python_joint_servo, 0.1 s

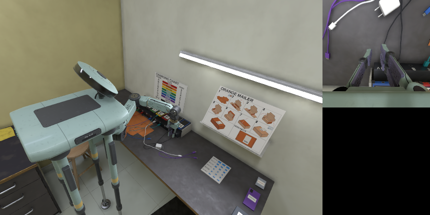R joints -37 99 85 111 -100 -92 -77, 657 -155 857, 0 0 -100, -4 100 0, 23. Torso joints 607. Base. Camera -204 -777 1808, 63 56 -55, 70 -71 8
arm.servo_j([-0.638, 1.728, 1.476, 1.940, -1.752, -1.606, -1.349])
arm.gripper.move(0.023)
torso.move(0.607)
base.move(0.000, 0.000, 0.000)

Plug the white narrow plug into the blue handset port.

arm.servo_j([-0.491, 1.718, 1.494, 1.908, -1.741, -1.592, -1.470])
